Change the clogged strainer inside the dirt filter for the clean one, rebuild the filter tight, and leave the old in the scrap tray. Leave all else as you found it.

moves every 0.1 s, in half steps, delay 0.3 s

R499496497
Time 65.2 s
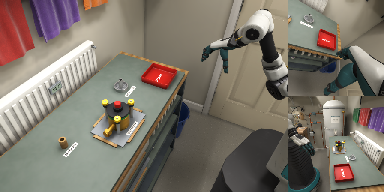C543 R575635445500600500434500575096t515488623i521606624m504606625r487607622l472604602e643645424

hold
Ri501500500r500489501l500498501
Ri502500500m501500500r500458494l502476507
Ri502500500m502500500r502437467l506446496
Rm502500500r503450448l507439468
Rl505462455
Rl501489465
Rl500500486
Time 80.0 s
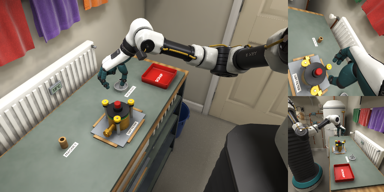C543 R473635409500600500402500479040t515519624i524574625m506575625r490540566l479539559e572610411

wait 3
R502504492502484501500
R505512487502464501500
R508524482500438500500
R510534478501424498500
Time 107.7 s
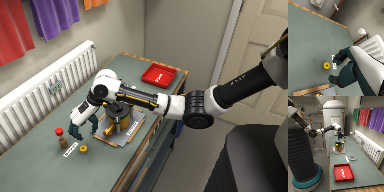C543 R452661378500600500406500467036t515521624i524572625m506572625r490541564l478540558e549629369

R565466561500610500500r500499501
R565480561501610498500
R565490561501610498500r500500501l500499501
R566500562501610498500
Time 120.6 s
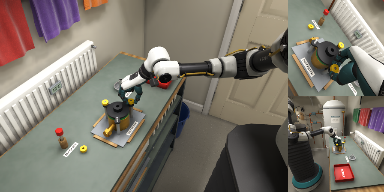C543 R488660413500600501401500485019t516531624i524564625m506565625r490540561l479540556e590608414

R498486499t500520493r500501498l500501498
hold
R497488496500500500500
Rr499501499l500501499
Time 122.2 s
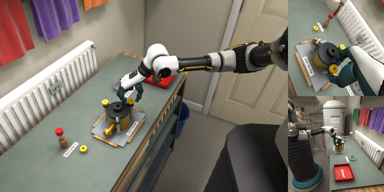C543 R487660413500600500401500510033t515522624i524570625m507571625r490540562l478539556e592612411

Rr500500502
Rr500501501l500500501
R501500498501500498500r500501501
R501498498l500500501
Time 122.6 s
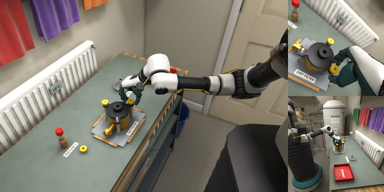C543 R487660413499600500412499547033t515523624i523571625m507571625r490539565l479539558e589625397

hold
R495496509t500499500i500501500m500501500
R485498531
R474498543
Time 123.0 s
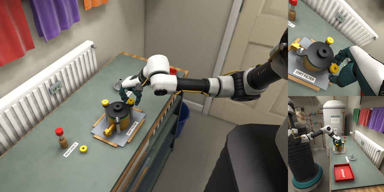C543 R487660413500600500412500547033t515523624i523571625m507571625r490540566l479539559e589625397

R465498538
R458496518500500500500t500505499
R454496493t501507499
R462496470t503507499
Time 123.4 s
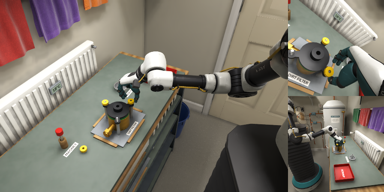C543 R484660420500600500412500547040t514516625i523571625m507571625r490540566l479539559e585623399

R478498453t505505500
R504498452
R528498463t502499501
R542498482t500498500
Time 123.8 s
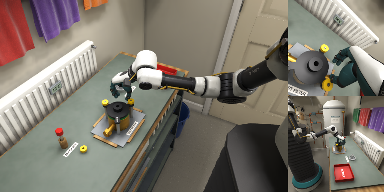C543 R476660417500600500412500547032t515525624i523571625m507572625r490540566l479539559e576627392

R545496505t499497500
R535496524
R517496539t496499500
R493496542t496502500
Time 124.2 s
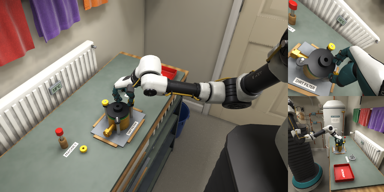C543 R483660412500600500412500547034t519522624i523571625m507572625r490540566l479539559e583628393

R470498534t498504500
R457498515t500505500
R455498491
R465496472t503502500
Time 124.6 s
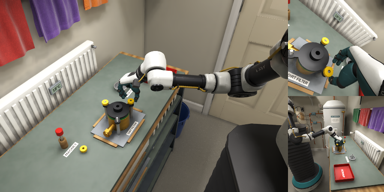C543 R482660421500600500412500547036t512521624i523571625m507572625r490540566l479539559e584623399

R483496456
R506496456t503498500
R528498463
R546498480t501498500
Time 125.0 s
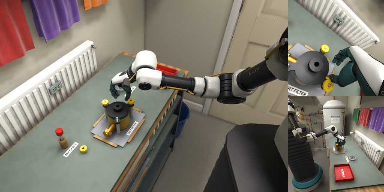C543 R476660415500600500412500547032t514525624i523571625m507572625r490540566l479539559e576627392

R557496497t500498500
R551496508t499498500
Rt499499500
Rt499500500
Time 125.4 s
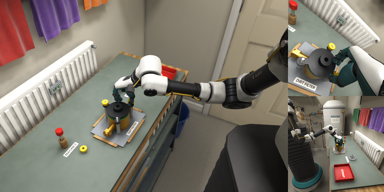C543 R484660412500600500412500547034t517522624i523571625m507572625r490540566l479539559e584628393

hold
hold
hold
hold
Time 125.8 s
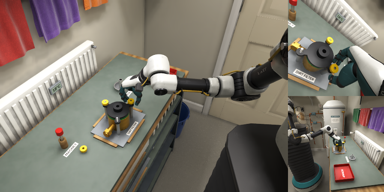C543 R487660413500600500412500547035t515522624i523571625m507572625r490540566l479539559e589625397

Rt500505500i500495500m500495500
hold
R500498500500498500500i500495500m500495500
R500498500500496500500t500504500i500495500m500495500
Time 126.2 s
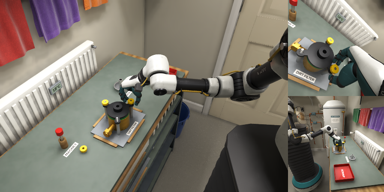C543 R487660413500600500412500547033t515523624i523570625m507570625r490540566l479539559e588625397

R501498498500492500500t500504500
R501496498500484500500t500501500i500499500m500499500
R501496498500458500500t500507498i500497499m499497498r500500499l500501499
R501498498500432500500t501515496i499493498m499493497r500500497l501501498
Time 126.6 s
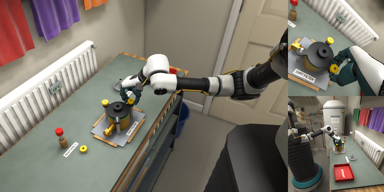C543 R487660413500600500410500544022t516527624i524564626m507565626r490540566l479539559e589624398

R501498498500416500500t501520494i499490497m499490496l501500497
R500496500500414500500t501519494r500500497l501500497
R500496500498414499500t501519494i498489497m500488496r500500497
R498496499497418501500r500500497l500500498
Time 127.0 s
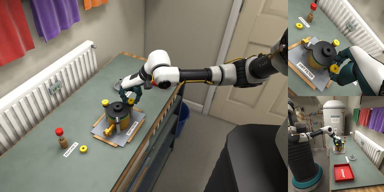C543 R488660413500600501400500499019t516530624i524563625m506564625r490540563l479539557e592614409

R499492497499444502500r500500497l500500498
R499488497l500501498
R501488498500494500500m499490496r500501497l500501498
Rt501517494i499491497l500501498
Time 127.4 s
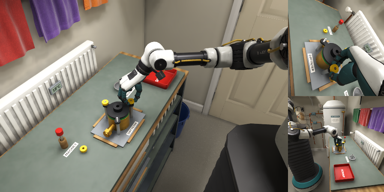C543 R487660413500600500410500457019t516530624i523563625m507564625r491540560l479539554e588605417

Rt500516495m499491496
Rt500515495i499492497r499501499l500501499
Rt500517495i499491497l500501499
R501494498t501519494m500490496r499501499
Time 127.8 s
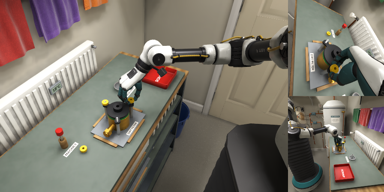C543 R487659413500600500411500455019t516529624i524563625m506564625r491541557l479541552e587604417

R501488498t501520494i498491497r500501499
R501480498m500489496
R499476497i498490497r500501499
R493478505500506500500
